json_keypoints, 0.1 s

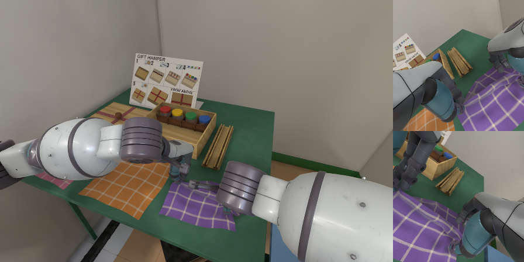R 672 -198 849, 0 0 -100, 100 -6 0, 46, tips 22 25 153, 30 91 155, 6 91 154. L 680 -35 897, -1 0 -100, -99 14 1, 0, tips 21 -41 152, 29 -59 154, 6 -55 151. Base. Camera 312 -190 1376, 77 22 -60, 29 -96 1
{"right": {"points": [671.6, -197.4, 969.2, 638.9, -195.9, 849.1, 704.7, -199.7, 849.2], "thumb": [21.6, 24.9, 153.5], "index": [29.6, 91.4, 154.8], "middle": [5.9, 91.1, 154.4]}, "left": {"points": [681.1, -35.2, 1017.1, 670.5, -33.5, 897.2, 690.3, -36.3, 897.1], "thumb": [20.5, -41.4, 152.3], "index": [28.6, -58.9, 153.6], "middle": [6.4, -54.6, 151.1]}, "base": [0.0, 0.0, 0.000]}

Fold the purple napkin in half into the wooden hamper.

{"right": {"points": [671.4, -197.4, 969.2, 638.6, -196.0, 849.1, 704.6, -199.7, 849.2], "thumb": [21.5, 25.1, 153.5], "index": [30.2, 91.0, 155.0], "middle": [6.0, 91.0, 154.3]}, "left": {"points": [681.8, -35.5, 1018.0, 670.7, -33.7, 898.1, 690.5, -36.5, 897.9], "thumb": [23.9, -65.9, 143.7], "index": [28.7, -42.4, 145.9], "middle": [6.7, -51.9, 149.5]}, "base": [0.1, 0.1, 0.000]}
